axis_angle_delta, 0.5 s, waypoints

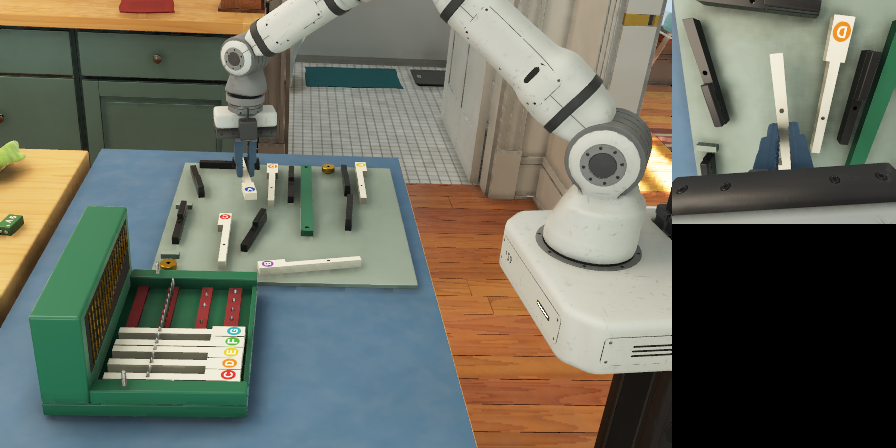R 594 -348 942, 0 0 -100, -100 -10 -1, 11. Camera 647 1046 1571, -15 -87 -47, -99 14 5

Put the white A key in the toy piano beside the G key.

position: 1.9 10.4 3.9; rotation: -0.01 0.02 1.00 17.1; gripper: 0.0
